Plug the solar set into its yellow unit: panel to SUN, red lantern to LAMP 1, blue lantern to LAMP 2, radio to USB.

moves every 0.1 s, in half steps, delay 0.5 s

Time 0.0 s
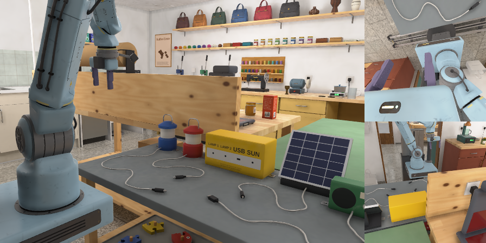C510 R441514483500599515575510435072e451450395

hold
B500497500
B500488500
B500475500
B500463500
B500453500
B500447500
B499442500
B499439500
B500439499
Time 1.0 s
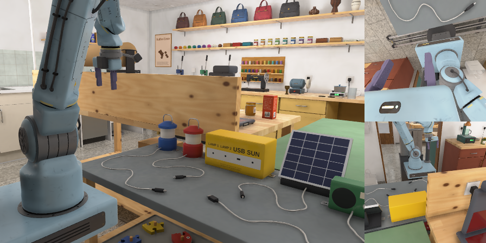C510 R448514477500599514575510435072e458449389

B500440499
B500447500
B500454500
B500463500
B500474500
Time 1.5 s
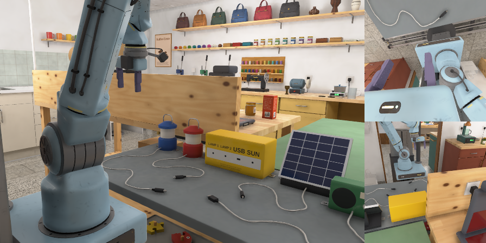C510 R470514458500599515575510435072e477450373

B500487500
hold
hold
hold
hold
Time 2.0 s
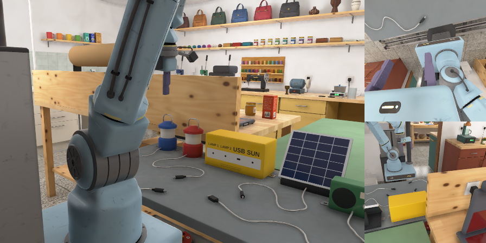C510 R490514442499599515575510435072e498450355

hold
R500500500499522504500
R500500500500548506500
R500500500499574510500
R500502500499594514500
R500500502499602514500
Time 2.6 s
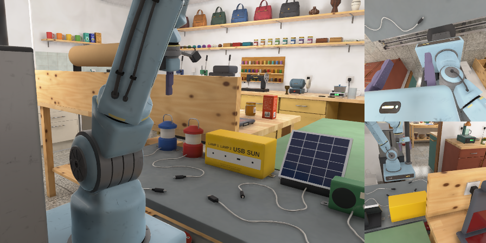C510 R491514441500599515575510434072e501450354

R498500501499604514500e451486506
R500500500500606515500
R500502500499596514500
R500500500500558508500
R500500502500520502500
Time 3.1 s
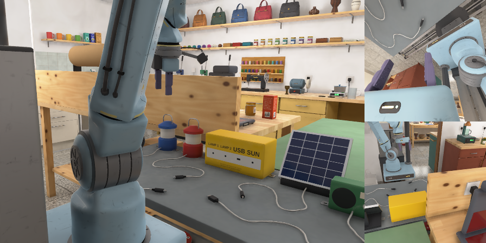C510 R491514441499599514531514406072e491446354

hold
hold
hold
hold
R500500500500544506500
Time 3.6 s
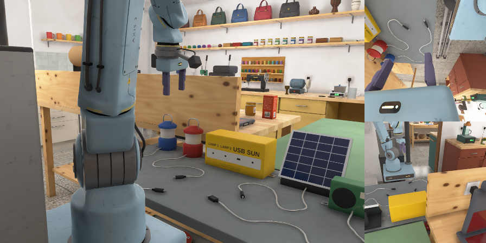C510 R491514441499599515449512415072e480443355

R500500500499588512500
R500502500499602514500
R500502500499602514500
R500500500498604516500
R500500500498604516500
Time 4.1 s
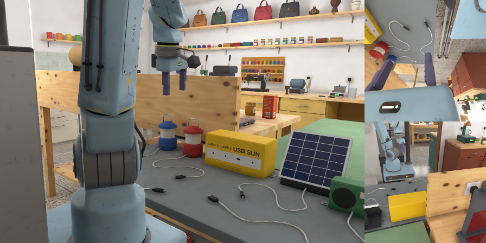C510 R491514441500599515444512418072e480443355

R501500502499604514500e479496509
R500500500499604514500
R500500500499602514500
R500500500499602514500
R500500500499604514500
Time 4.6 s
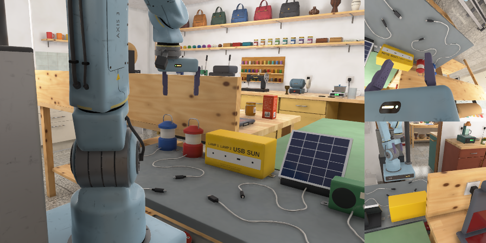C510 R491514441499599514400499500072e470441358

R500500500498606516500
R500502502498604516500
R503504503499598512494
R518520502499574504500
R534538504497546495487
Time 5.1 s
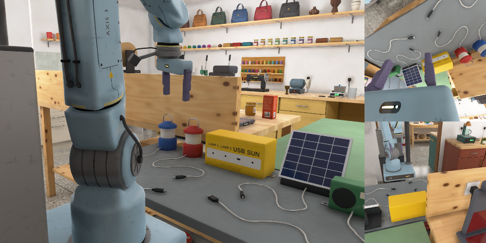C510 R491514441500599515445488583072e463441360

R546548507494532490500
R548552506492532490492
R548552506490532489500
R548552506490532489494
R548552506490532489500
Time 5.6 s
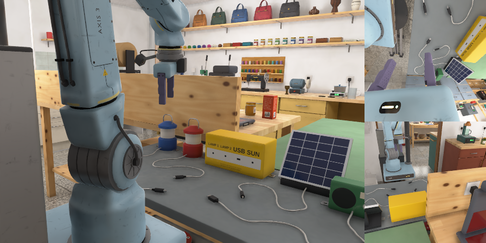C510 R494517441503599514525486596064e458440365

R547550504490532489495
R544550505490532491500
R546552505490534491496
R546552505487534493500
R544552505487534493497
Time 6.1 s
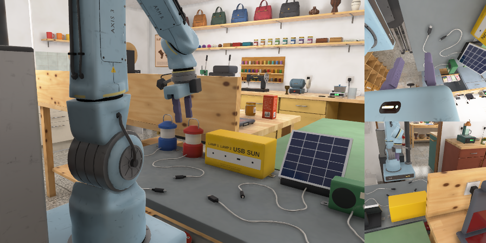C510 R508533443516599502555490583046e465438384

R544550505487532493500
R544548505487532495500
R544550505488534497500
R542550504488534497496
R542550504486532497500
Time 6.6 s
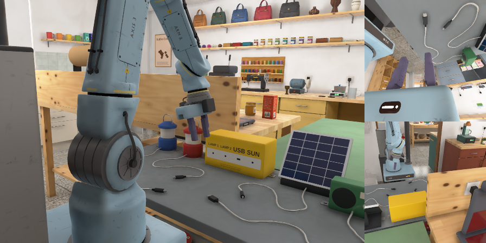C510 R520545444521597487575493565035e475440399

R542550506486532499500
R542552506488532499500
R540550504488532499500
R540550506487534501500
R540550506487534501500
